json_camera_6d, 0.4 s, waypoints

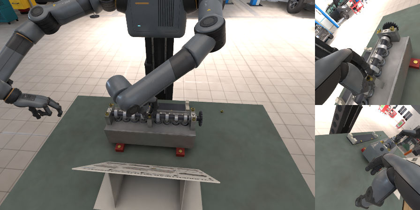R -496 42 717, 2 73 69, 97 -18 17, 72, tips 17 2 124, 28 91 125, 6 91 125, -13 40 67. L -35 41 688, 2 72 69, -68 52 -52, 19, tips 17 -29 123, 25 -64 125, 6 -65 124, -13 -40 67. Base. Camera 704, -2 -72 -69
{"right": {"position": [-0.496, 0.042, 0.717], "rotation": [-0.247, -0.662, 0.707, 0.969, -0.181, 0.169], "gripper": 0.072, "thumb": [0.017, 0.002, 0.124], "index": [0.028, 0.091, 0.125], "middle": [0.006, 0.091, 0.125], "ring": [-0.013, 0.040, 0.067]}, "left": {"position": [-0.035, 0.041, 0.688], "rotation": [0.733, 0.461, -0.499, -0.679, 0.519, -0.519], "gripper": 0.019, "thumb": [0.017, -0.029, 0.123], "index": [0.025, -0.064, 0.125], "middle": [0.006, -0.065, 0.124], "ring": [-0.013, -0.040, 0.067]}, "base": [0.000, 0.000, 0.000]}

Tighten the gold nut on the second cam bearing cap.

{"right": {"position": [-0.496, 0.042, 0.717], "rotation": [-0.248, -0.662, 0.707, 0.969, -0.181, 0.169], "gripper": 0.072, "thumb": [0.017, 0.003, 0.124], "index": [0.028, 0.091, 0.125], "middle": [0.006, 0.091, 0.125], "ring": [-0.013, 0.040, 0.066]}, "left": {"position": [-0.034, 0.041, 0.689], "rotation": [0.991, -0.104, 0.079, 0.129, 0.689, -0.713], "gripper": 0.020, "thumb": [0.017, -0.029, 0.123], "index": [0.025, -0.064, 0.125], "middle": [0.006, -0.065, 0.124], "ring": [-0.013, -0.040, 0.067]}, "base": [0.000, 0.000, 0.000]}
